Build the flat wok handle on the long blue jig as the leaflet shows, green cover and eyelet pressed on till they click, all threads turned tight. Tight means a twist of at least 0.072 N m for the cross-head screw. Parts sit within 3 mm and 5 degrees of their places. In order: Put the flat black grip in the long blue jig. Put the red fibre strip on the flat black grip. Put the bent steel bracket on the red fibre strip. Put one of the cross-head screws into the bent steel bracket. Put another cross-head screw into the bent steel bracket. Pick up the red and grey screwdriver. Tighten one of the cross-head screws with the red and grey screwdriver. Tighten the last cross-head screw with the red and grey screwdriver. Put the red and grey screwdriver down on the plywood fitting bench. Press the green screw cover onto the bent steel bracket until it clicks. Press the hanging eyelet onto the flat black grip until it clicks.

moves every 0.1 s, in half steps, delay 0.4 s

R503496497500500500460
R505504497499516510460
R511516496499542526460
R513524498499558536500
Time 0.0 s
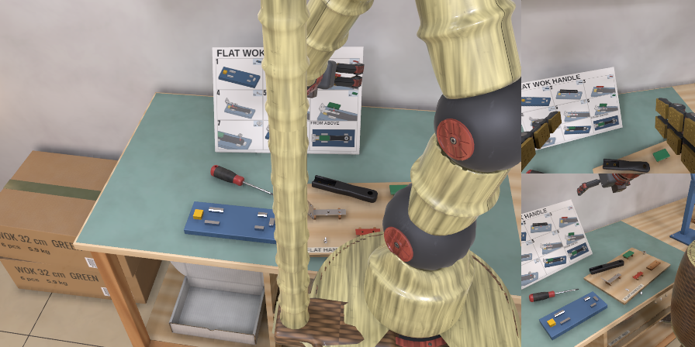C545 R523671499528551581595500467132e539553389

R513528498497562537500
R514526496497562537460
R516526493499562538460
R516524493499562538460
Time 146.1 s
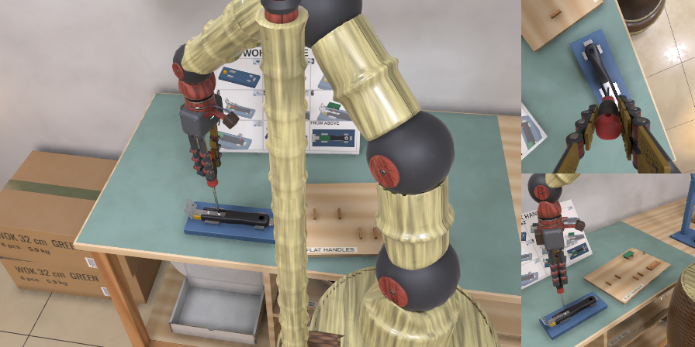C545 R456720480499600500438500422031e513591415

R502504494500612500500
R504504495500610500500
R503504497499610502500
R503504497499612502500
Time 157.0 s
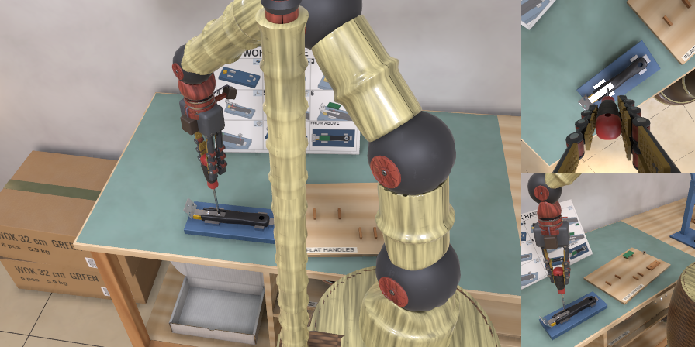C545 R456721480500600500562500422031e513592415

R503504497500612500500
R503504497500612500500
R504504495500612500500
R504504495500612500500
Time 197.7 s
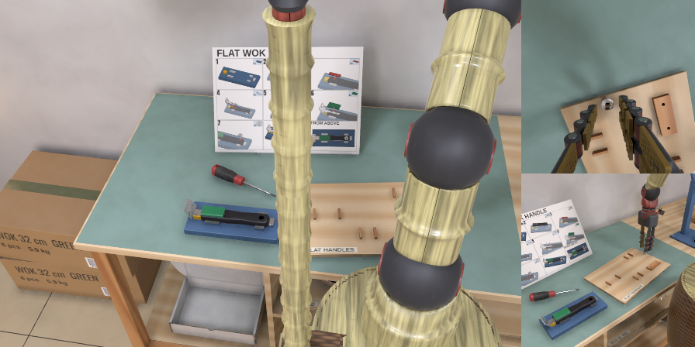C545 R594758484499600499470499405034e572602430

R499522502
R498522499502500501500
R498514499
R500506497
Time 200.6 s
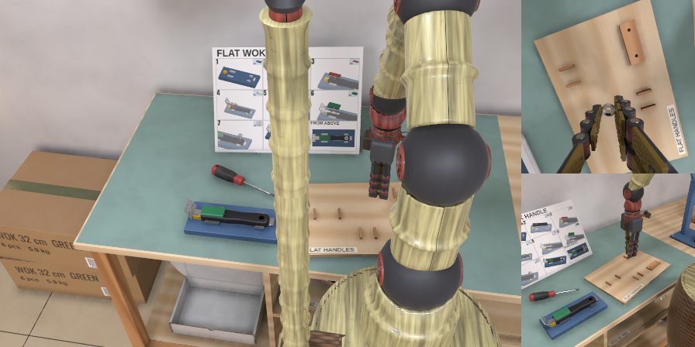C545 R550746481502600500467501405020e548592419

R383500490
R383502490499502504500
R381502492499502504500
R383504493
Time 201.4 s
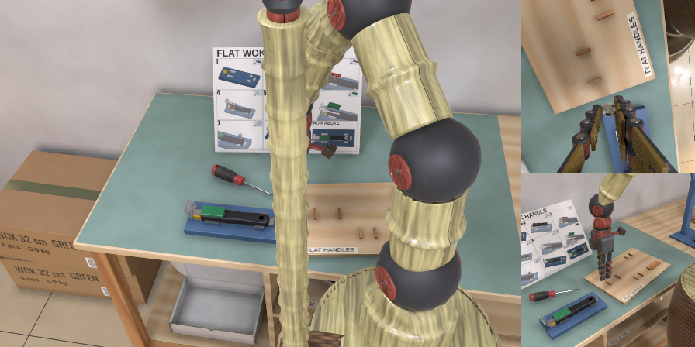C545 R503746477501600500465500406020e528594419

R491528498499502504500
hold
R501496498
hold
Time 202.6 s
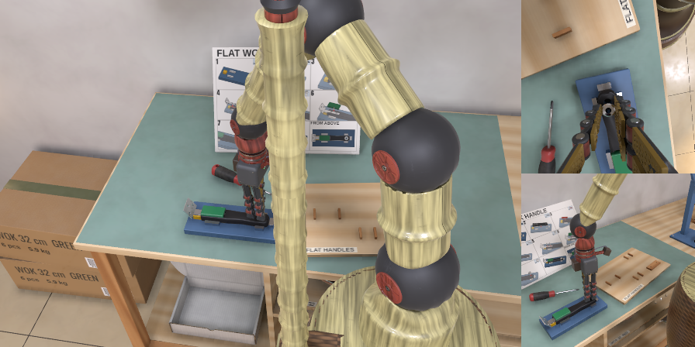C545 R482755475500600499464499407020e516601424

R501502498
R501506498
R501506498
R501508498
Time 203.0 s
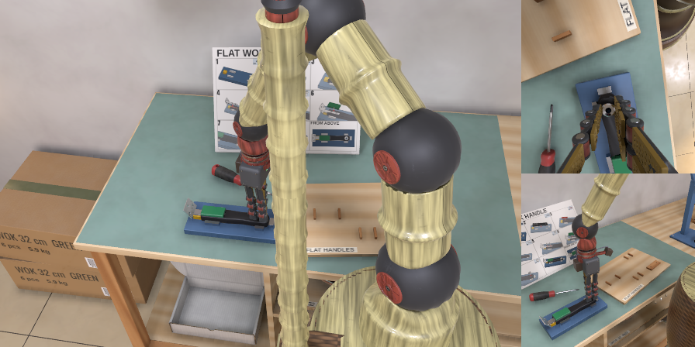C545 R483756475500600500464500407020e516601424

R501506498
R501504498
hold
hold
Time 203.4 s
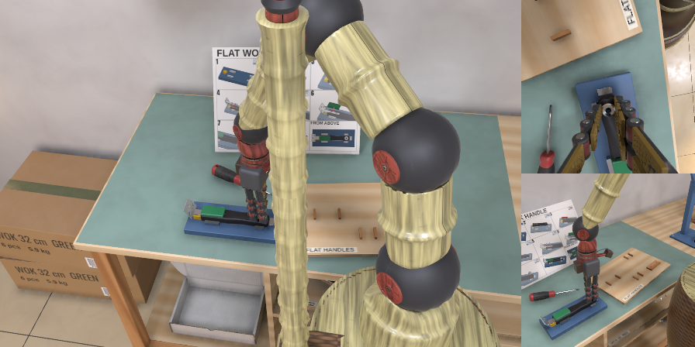C545 R483757475500600500464500407020e516602425

R501500496500500500510
R501498496500500500506
hold
hold
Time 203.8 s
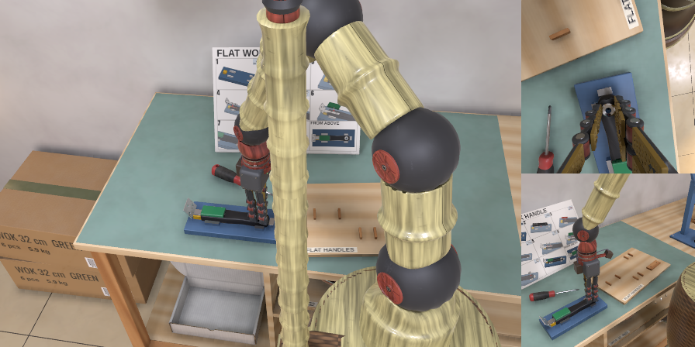C545 R483758475500600500464500407020e515602426

hold
R501498498
hold
hold
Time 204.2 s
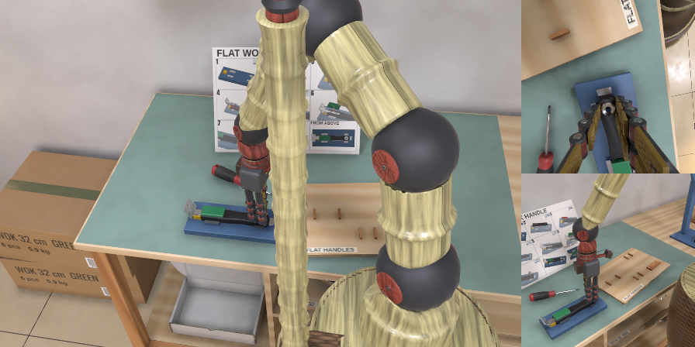C545 R483758475500600500464500407026e516602426

R501492498
R503486497
R503486497
hold
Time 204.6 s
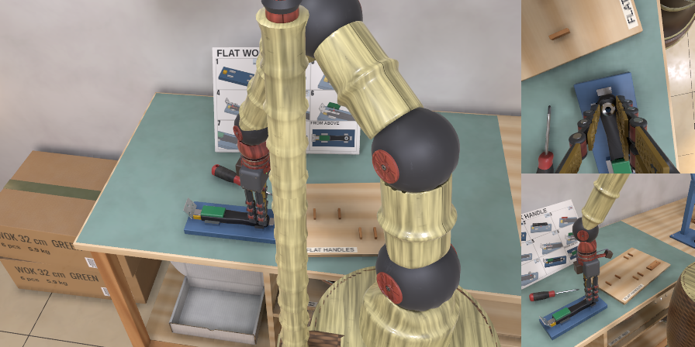C545 R483758475500600500464500407026e516602426

hold
hold
R501496498500500500474
R501496498
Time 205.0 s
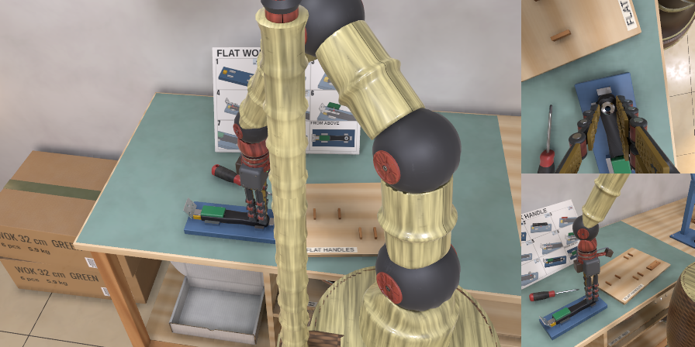C545 R483756475500600500464500407026e516601425

hold
hold
hold
hold
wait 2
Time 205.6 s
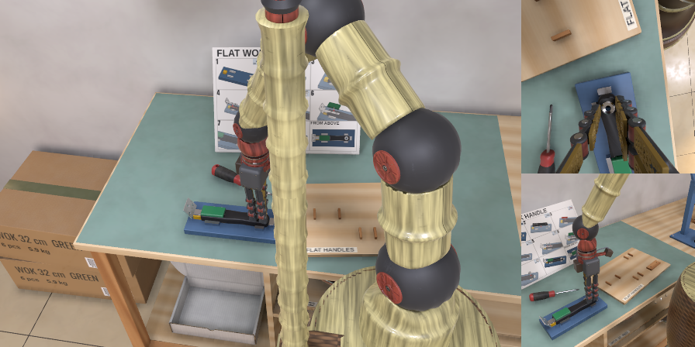C545 R483756475500600500464500407020e516601425

hold
hold
R501498498
hold
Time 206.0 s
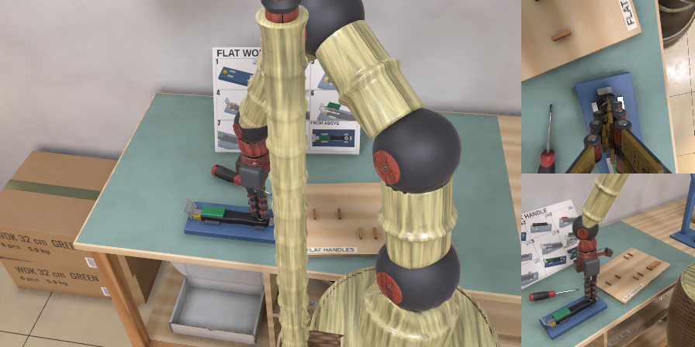C545 R483756475500600500464500407000e516601425

R501500498
R501502498
R501504498
R501504498
R503502497
hold
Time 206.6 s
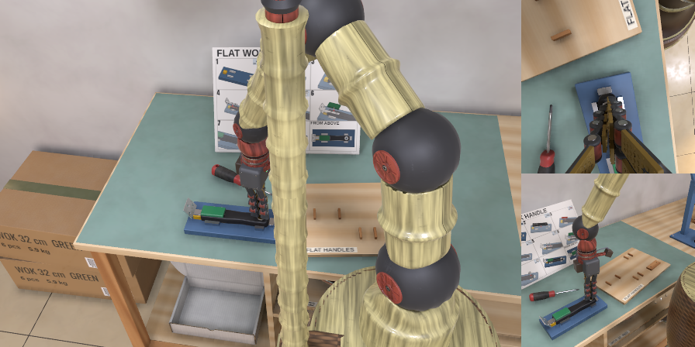C545 R483757475500600500464500407000e516602425

hold
R503508497
R503512497
R503516497
R503520497
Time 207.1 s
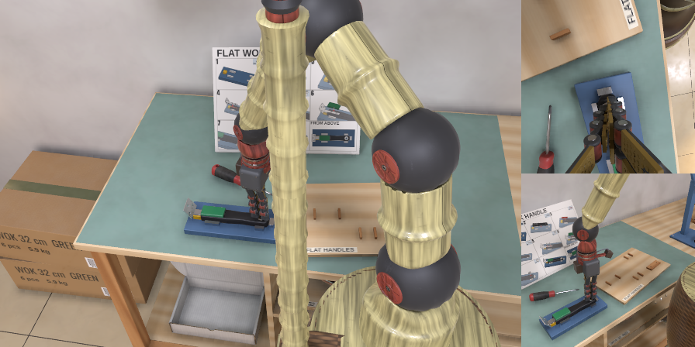C545 R483758475500600500464500407000e516602425

hold
hold
hold
R501498496500500500534
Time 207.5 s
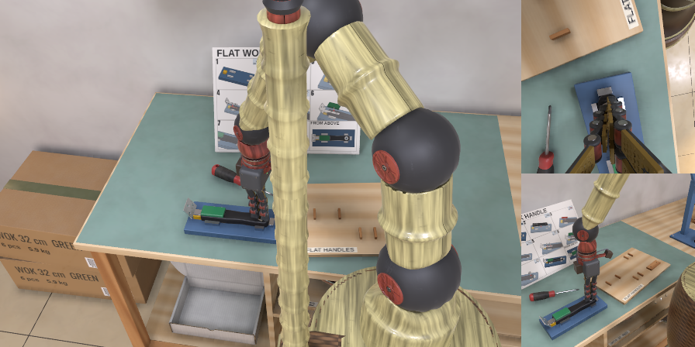C545 R483758475500600500464500407000e515602426

R502476494
R506448490
R511426481
R515414473
R519410469
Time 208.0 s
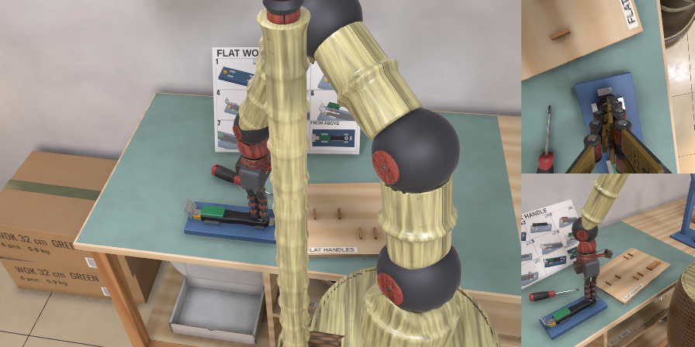C545 R483757475500600500464500407000e516601425

R519408469
R517414470
R511444481
hold
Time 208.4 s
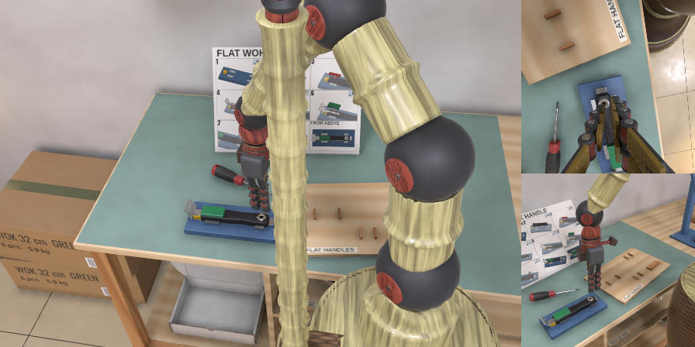C545 R486740470499600501464500407018e524591413

R500498500
hold
hold
hold
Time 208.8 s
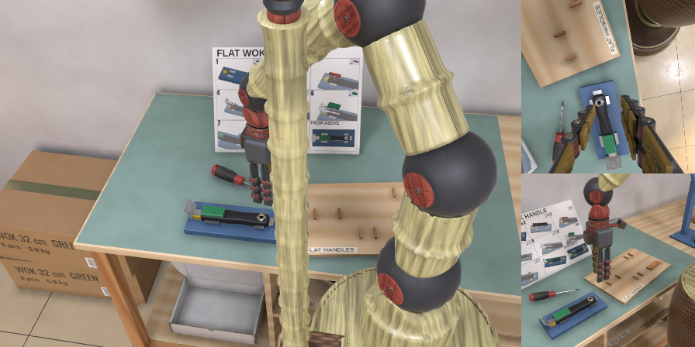C545 R488728466499600501464500407040e530586404

hold
hold
hold
hold
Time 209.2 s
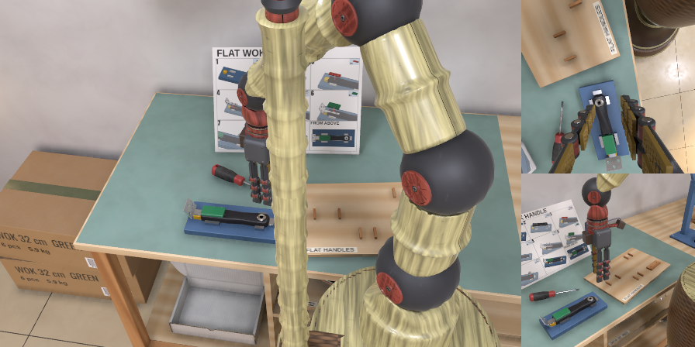C545 R488728466500600500464500407040e530586404

hold
hold
hold
hold
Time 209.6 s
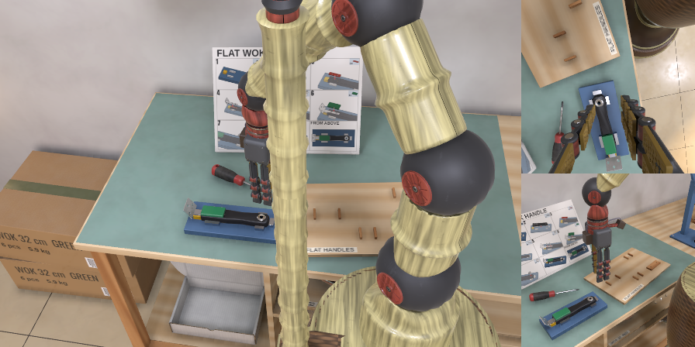C545 R488728466500600500464500407040e530586404

hold
hold
hold
hold
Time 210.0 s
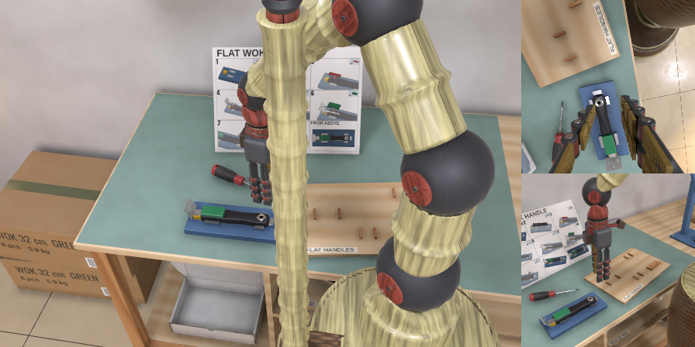C545 R488728466500600500464500407040e530586404

done
